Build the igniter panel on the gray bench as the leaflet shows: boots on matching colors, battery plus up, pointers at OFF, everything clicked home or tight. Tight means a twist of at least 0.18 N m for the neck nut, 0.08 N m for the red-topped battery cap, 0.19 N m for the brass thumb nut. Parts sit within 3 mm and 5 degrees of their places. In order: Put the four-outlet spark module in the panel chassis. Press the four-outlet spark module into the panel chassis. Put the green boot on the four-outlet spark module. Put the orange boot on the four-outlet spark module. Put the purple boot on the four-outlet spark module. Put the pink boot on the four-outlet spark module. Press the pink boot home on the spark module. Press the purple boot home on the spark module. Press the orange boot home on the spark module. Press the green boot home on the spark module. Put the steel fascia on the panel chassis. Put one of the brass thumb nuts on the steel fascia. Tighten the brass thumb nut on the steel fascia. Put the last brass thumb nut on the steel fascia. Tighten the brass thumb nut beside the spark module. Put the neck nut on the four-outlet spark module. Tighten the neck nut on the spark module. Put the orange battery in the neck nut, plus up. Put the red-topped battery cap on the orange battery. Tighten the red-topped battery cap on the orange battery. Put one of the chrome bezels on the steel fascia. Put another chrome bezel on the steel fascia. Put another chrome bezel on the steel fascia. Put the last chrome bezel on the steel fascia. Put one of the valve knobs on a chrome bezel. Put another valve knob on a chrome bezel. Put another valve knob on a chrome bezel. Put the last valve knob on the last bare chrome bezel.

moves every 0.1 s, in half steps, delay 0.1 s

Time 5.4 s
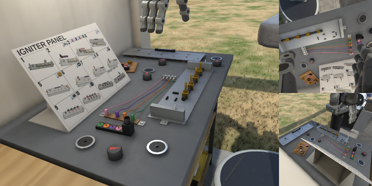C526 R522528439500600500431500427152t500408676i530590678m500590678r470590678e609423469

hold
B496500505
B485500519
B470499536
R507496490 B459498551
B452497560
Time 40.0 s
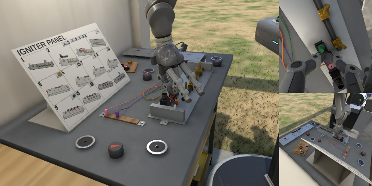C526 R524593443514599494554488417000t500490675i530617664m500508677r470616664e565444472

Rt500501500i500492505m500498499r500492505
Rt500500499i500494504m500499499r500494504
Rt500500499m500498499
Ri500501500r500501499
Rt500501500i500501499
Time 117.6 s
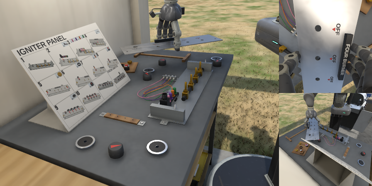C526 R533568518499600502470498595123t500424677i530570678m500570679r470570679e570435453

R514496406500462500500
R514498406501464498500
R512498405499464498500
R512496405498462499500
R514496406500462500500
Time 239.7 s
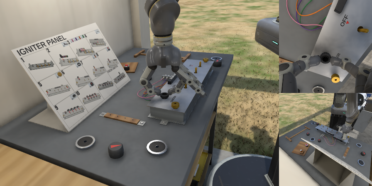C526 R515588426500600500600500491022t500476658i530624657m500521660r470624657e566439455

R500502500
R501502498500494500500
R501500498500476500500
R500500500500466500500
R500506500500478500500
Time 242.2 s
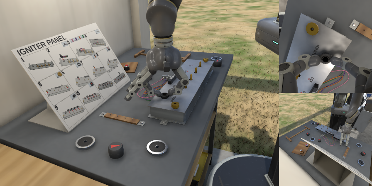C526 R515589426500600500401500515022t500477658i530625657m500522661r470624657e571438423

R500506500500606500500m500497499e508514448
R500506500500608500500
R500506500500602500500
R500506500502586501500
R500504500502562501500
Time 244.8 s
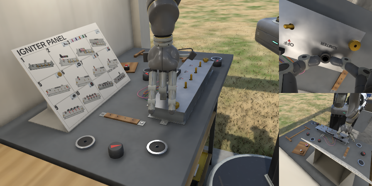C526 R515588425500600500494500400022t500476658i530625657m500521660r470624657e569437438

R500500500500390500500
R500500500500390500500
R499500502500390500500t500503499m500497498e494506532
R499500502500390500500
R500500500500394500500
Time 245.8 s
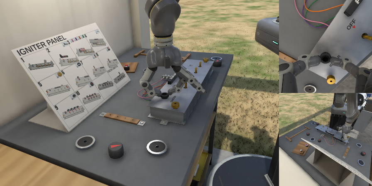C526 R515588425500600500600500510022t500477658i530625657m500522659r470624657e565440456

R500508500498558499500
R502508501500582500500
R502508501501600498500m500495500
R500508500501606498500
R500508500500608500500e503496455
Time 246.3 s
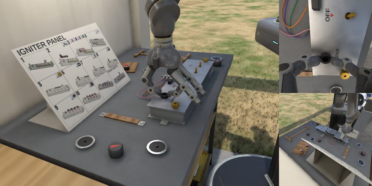C526 R515588425500600500583500445022t500477657i530625657m500522659r470624657e566439451

R502508501500608500500m500495501e504496453
R502508501500608500500
R500508500500608500500m500495501
R500508500500608500500
R500508500501608498500
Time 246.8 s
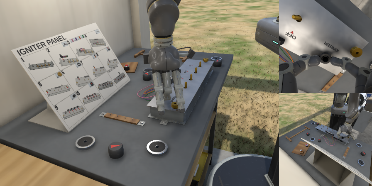C526 R515588425500600499497499400022t500476658i530625657m500521659r470624657e568437440

R502508501501608498500
R502510501502608501500
R502510501502610501500
R502508501501608498500t500504500
R502508501501608498500
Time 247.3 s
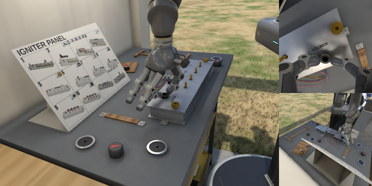C526 R515588425500600500413500451022t500476658i530625657m500521660r470624657e570437430

R502510501500608500500m500496501e505512449
R502510501502608501500t500504499e506514447
R500510500502608499500e504514451
R500510500500608500500e504516453
R500510500500608500500
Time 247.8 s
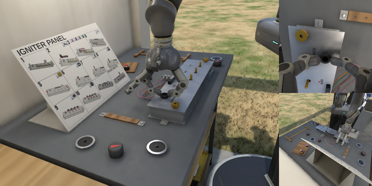C526 R515588426500600500413500549022t500476658i530625657m500521660r470624657e572439418

R500510500500604500500
R500510500500590500500
R500510500501570498500
R500510500501540498500
hold
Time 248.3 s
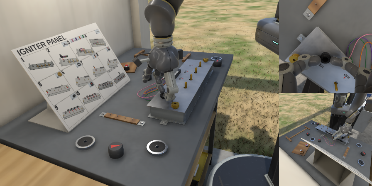C526 R515588426500600500474500597022t500476658i530625657m500521660r470624657e574442407

hold
R500502500t500505498
R500496500500494500500
R500496500500454500500
R500498500500410500500
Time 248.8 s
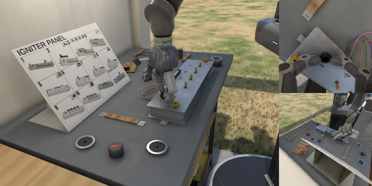C526 R515588425500600500469500595021t500477659i530625657m500521661r470624657e575442407

R500498500500392500500
R500498500498390499500t500504497m500496498
R500498500498390499500
R500500500498390499500
R500500500498390499500m500495497
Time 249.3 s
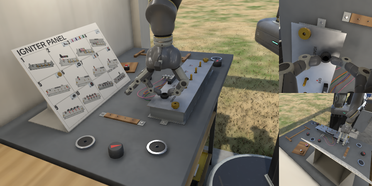C526 R515588426500600500402500521021t500477658i530625657m500522662r470624657e572438419

R498498499500390500500t500503497e493494538
R500500500500390500500m500495497
R500500500498390499500m500495497
R500498500498390499500m500495497
R500498500500390500500m500495497
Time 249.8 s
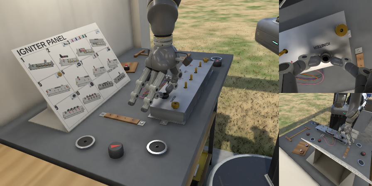C526 R515588426500600500435500424022t500477658i530625657m500522661r470624657e570437431

R500498500500390500500
R500500500500390500500e494502532
R500500500500390500500m500495497
R500498500500390500500m500495497
R500500500500390500500
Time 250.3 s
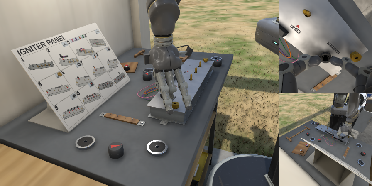C526 R515588425500600500537500407022t500477657i530625657m500522660r470624657e568437441

R500500500500390500500m500494496
R502500501501390498500
R502500501501394498500t500503499
R500500500498410499500
R502500501498432499500
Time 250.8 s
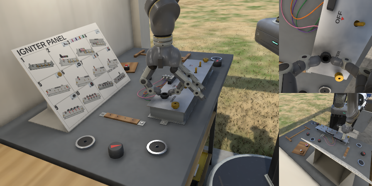C526 R515588425500600500599500485022t500477657i530625657m500522660r470624657e566439453

R502504501500462500500
R500510500500494500500
R500510500500528500500e497500482
R500506500500556500500m500493498e500496473
R500506500500582500500m500493499
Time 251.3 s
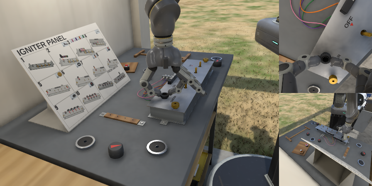C526 R515588425500600500600500495022t500476657i530625657m500522658r470624657e565439455

R500506500500600500500
R500506500500606500500t500504500
R500506500501608498500m500493500
R500506500501608498500
R500506500500608500500
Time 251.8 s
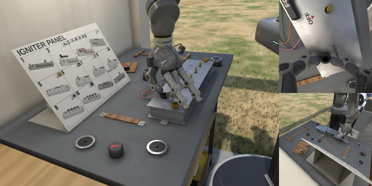C526 R515588425500600500554500416022t500476658i530625657m500522659r470624657e567438446

R500506500500608500500e506498454
R500508500500608500500
R500508500502608501500
R502508501502608501500
R502508501500608500500
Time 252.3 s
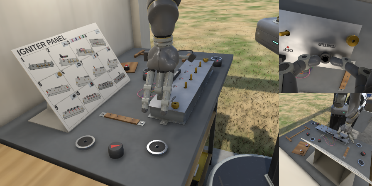C526 R515588425500600500457500410022t500476658i530625657m500521660r470624657e569437435

R502508501500608500500
R502508501501608498500t500505498
R502508501501608498500
R502508501500608500500
R502508501502608501500
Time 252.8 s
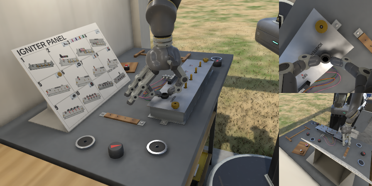C526 R515588425500600500401500490022t500476658i530625657m500521660r470624657e571438425

R502508501502608501500
R500508500500608500500e508516448
R500508500500608500500
R500508500501604498500
R500508500500588500500m500494499
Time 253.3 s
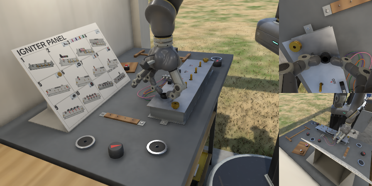C526 R515588426500600500439500579022t500476658i530625657m500521660r470624657e573440412

R500506500500568500500
R500506500500540500500t500505497
hold
hold
R500502500
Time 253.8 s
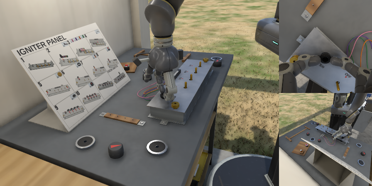C526 R515588426500600500476500597022t500476658i530625657m500521660r470624657e574443406

R500498500500494500500t500506497
R500498500500454500500
R500498500500412500500m500494499
R500498500500394500500
R500498500500388500500
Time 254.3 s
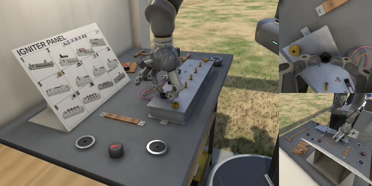C526 R515588426500600500435500576021t500476658i530625657m500521661r470624657e574441410

R500498500498388499500
R500500500498390499500m500494498
R500500500500390500500
R500500500500390500500m500494497e491496537
R500500500499390498500
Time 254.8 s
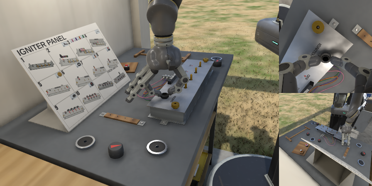C526 R515588426499600500402500478021t500477658i530625657m500522661r470624657e572437424

R500500500501390498500
R500500500500390500500m500494497
R500500500498390499500
R500500500498390499500
R500500500500390500500m500493496
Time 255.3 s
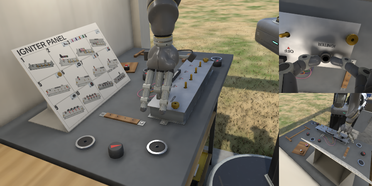C526 R515588426500600500473500404021t500477658i530625657m500522661r470624657e569437435

R500500500500390500500
R500500500500390500500t500505497e493504531
R500500500500390500500
R502500501500390500500m500493496
R502500501500390500500t500504497
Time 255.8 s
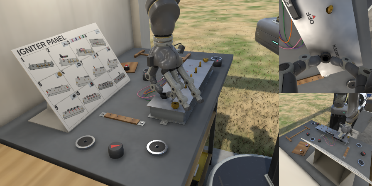C526 R515588425500600500572500431021t500477658i530625657m500522661r470624657e568437445

R502500501500394500500
R500500500500410500500
R500502500500430500500m500493496
R500506500500462500500
R500510500501494498500
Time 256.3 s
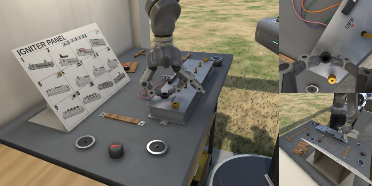C526 R515588425500600500600500508022t500477657i530625657m500522660r470624657e566439455

R500510500501528498500
R500508500500556500500
R500506500500582500500m500492498
R500506500500600500500t500505499m500492499e504494459
R500506500500606500500
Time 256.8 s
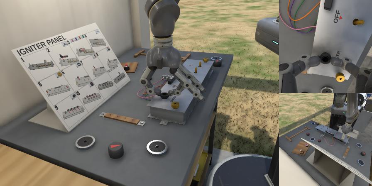C526 R515588425500600500593500463022t500476657i530625657m500522658r470624657e566439452

R500506500500608500500
R500508500500610500500t500505499m500492499
R500508500500608500500
R500508500502608501500
R500508500502608501500m500492499
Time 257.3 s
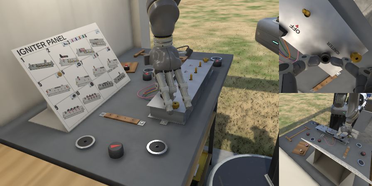C526 R515588425500600500517500401022t500476657i530625657m500521659r470624657e568437442

R500508500500608500500t500506499
R500508500500608500500m500492500e503504455
R501508502500608500500t500506499e504506451
R502510501500608500500
R502510501501608498500
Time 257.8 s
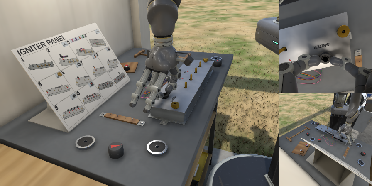C526 R515588425500600500425500434021t500476658i530625657m500521660r470624657e570437431

R502510501501608498500
R502510501502608501500
R502510501502608501500
R502510501500608500500m500493499
R500510500501608498500t500506498
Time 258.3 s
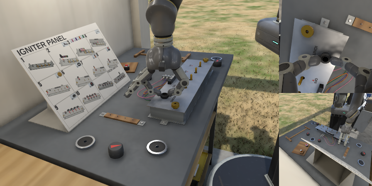C526 R515588425500600500405500530021t500477658i530625657m500521660r470624657e572438419

R500510500501608498500
R500510500500604500500
R500510500500590500500e506522452
R500510500502570501500t500506497e505520457
R500510500502540501500m500493498e501514475
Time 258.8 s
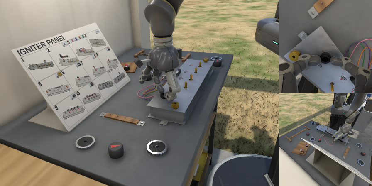C526 R515588426500600500466500594021t500476658i530625657m500521660r470624657e574442408

hold
hold
hold
R500502500m500493499
R500496500500494500500
R500496500500454500500
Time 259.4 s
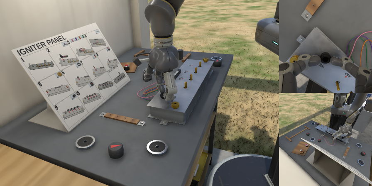C526 R515588426500600500475500597021t500477658i530625657m500521660r470624657e575443405

R500496500498412499500
R500496500498394499500
R500498500500390500500m500493497
R500498500500388500500
R500498500498388499500t500505496
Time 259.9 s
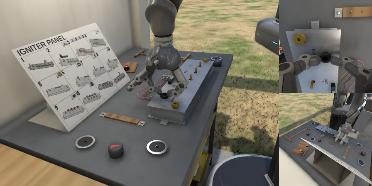C526 R515588425500600501409500542021t500477658i530625657m500522661r470624657e573439415

R500498500498390499500m500493496
R500498500500390500500
R500498500500390500500
R500498500498390499500e491496537
R500498500498390499500m500493495
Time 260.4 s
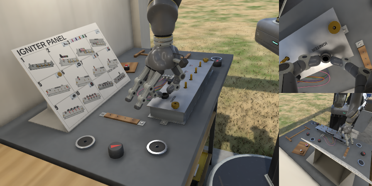C526 R515588426500600500420500440021t500477658i530625657m500522661r470624657e571437428

R500500500500390500500
R500498500500390500500
R500498500500390500500
R500498500500390500500
R500498500500390500500m500492496
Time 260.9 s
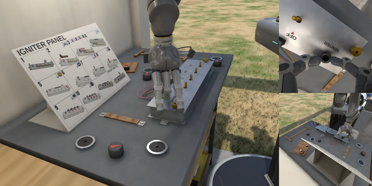C526 R515588426500600500516500401021t500477658i530625657m500522660r470624657e569436439

R500498500500390500500
R500498500500390500500
R500500500500390500500e494506534
R500500500500394500500m500492495
R502500501500410500500t500504497
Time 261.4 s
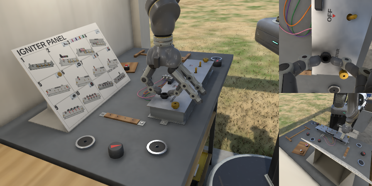C526 R515588425500600500594500467022t500477658i530625657m500522660r470624657e567438449

R500500500500430500500
R500504500501462498500t500504498m500491496
R500508500501494498500
R502508501500526500500m500491496
R500508500500556500500
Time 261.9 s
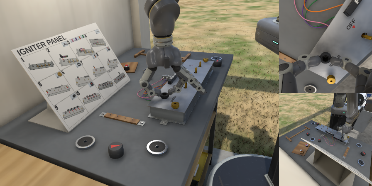C526 R515588425500600500600500506022t500476657i530625657m500522659r470624657e565439455

R500506500500582500500
R500506500500600500500
R500506500500608500500t500505499m500491498e505496457
R500506500500608500500
R500506500500608500500
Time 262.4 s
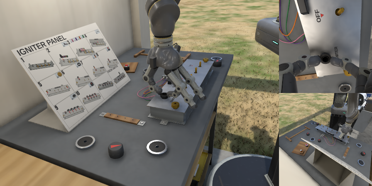C526 R515588425500600500570500429022t500476657i530625657m500521659r470624657e567438447

R500506500500608500500
R500506500500608500500
R500506500500608500500m500492498
R499506502500608500500
R499506502501608498500t500506499e504504453
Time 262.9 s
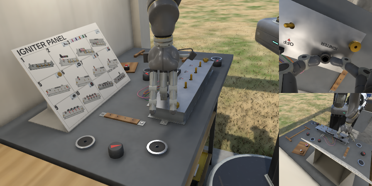C526 R515588425500600500476500403021t500476658i530625657m500521659r470624657e569437437

R500508500501608498500
R500508500502608501500m500492498
R500508500502608501500
R502508501500608500500
R502508501500608500500
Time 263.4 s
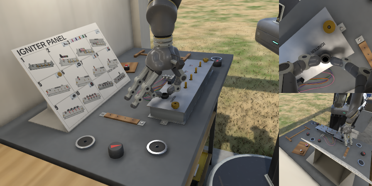C526 R515588425500600500405500470021t500477658i530625657m500521660r470624657e571438425

R502508501500608500500m500492499
R500508500500608500500t500505498
R500508500500606500500
R502508501502608499500e507520444
R502508501502604499500e507522442
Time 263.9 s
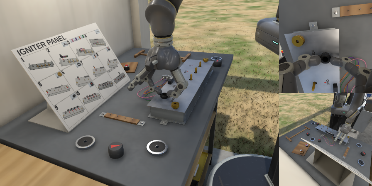C526 R515588425500600499424500565021t500477658i530625657m500521660r470624657e573440415

R502508501500590500500e506520454
R502508501500570500500t500505497
R500508500500538500500
R501508498500514500500m500493498
Rt500506497
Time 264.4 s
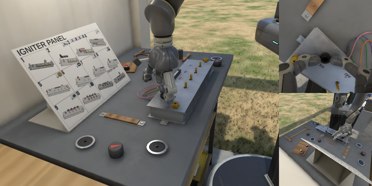C526 R515588426500600500476500597021t500476658i530625657m500521660r470624657e575443404

hold
R500506500
R500502500
R500498500500494500500m500493499
R502498501500454500500
R502498501500410500500
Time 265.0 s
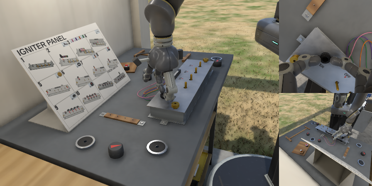C526 R515588425500600500470500595021t500477658i530625657m500521660r470624657e575443404

R500498500498392499500
R500500500498388499500
R500500500500390500500m500493497
R500500500500390500500t500505496
R500500500498390499500
